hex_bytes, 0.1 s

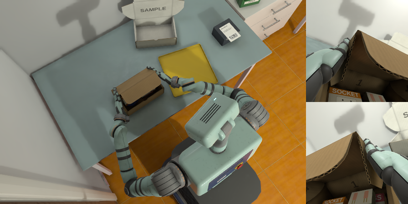R -43 1351 605, -90 26 -35, -38 -9 92, 20, tips 46 91 56, 21 119 81, 3 129 85. L -161 1350 521, 63 26 73, 73 10 -67, 22, tips 44 -91 57, 21 -121 81, 3 -130 84. Base. Camera 2256, -2 94 34, 100 2 0

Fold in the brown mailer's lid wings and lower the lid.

7C27DE7E186D76A77CAC18008008008008008008008008007C28267DF79A778885B0A80E809810803815807800800800800800800
